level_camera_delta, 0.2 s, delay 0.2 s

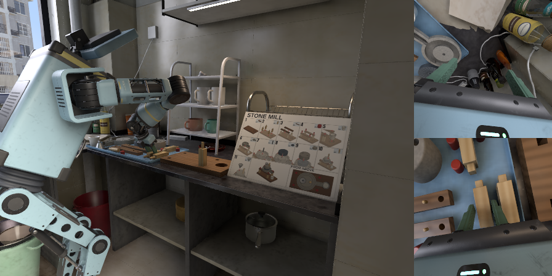R -287 339 1285, 30 86 42, 81 0 -58, 37. L -704 82 1713, 17 91 38, -14 -36 92, 110. Base. Camera 363, 0 19 98, 100 -1 0

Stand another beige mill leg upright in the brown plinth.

R500508499500501500500 L500500500
